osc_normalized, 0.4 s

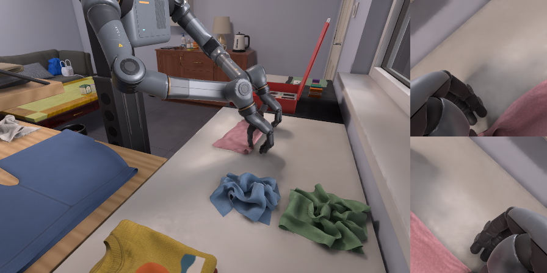R 615 -125 783, -13 -1 -99, 99 6 -13, 25, tips 17 26 124, 25 68 125, 6 68 125, -14 68 121. L 618 83 783, -13 -1 -99, -99 6 13, 26, tips 16 -26 124, 25 -68 125, 6 -68 125, -14 -68 121. Base. Camera 718 -858 1199, -35 81 -47, 92 39 0

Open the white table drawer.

[0.072, 0.000, 0.006, 0.001, -0.061, 0.011, 0.46, 0.000, 0.000, 0.000, 0.000, 0.000, 0.000, 0.000, 0.000, 0.000, 0.000, 0.000, 0.000, 0.074, 0.001, 0.009, 0.005, -0.052, -0.002, 0.46, 0.000, 0.000, 0.000, 0.000, 0.000, 0.000, 0.000, 0.000, 0.000, 0.000, 0.000, 0.000, 0.000, 0.000, 0.000]
